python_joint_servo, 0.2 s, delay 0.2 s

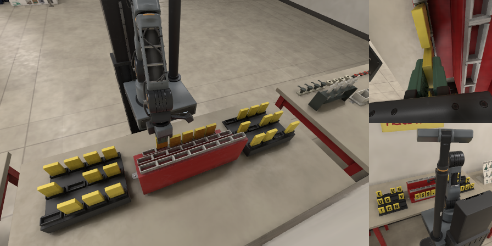R joints 10 2 138 0 39 -98, 347 -51 104, 1 0 -100, 100 -4 1, 11. Torso joints 473. Base. Camera 730 -173 658, -57 32 -76, 42 91 6
arm.servo_j([0.176, 0.037, 2.412, -0.002, 0.685, -1.709])
arm.gripper.move(0.011)
torso.move(0.473)
base.move(0.000, 0.000, 0.000)

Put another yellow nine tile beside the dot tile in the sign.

arm.servo_j([0.172, 0.099, 2.427, -0.002, 0.609, -1.705])
arm.gripper.move(0.000)
